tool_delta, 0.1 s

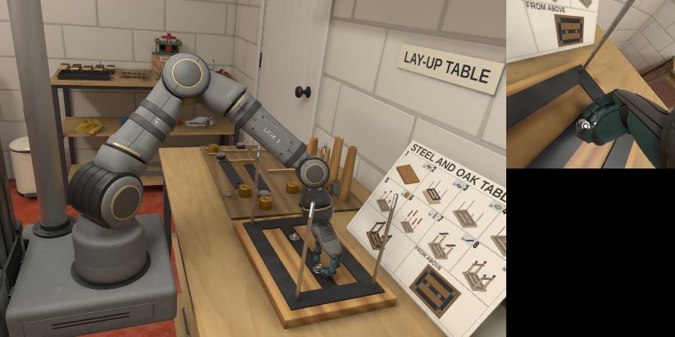R 199 522 697, -6 95 29, 46 29 -84, 18, tips 11 24 105, 20 54 106, 6 55 106. Base. Camera 571, 4 40 92, 100 -9 0

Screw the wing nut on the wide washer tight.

R500501499492521574498t502501500i500500500m500499499 B500500500
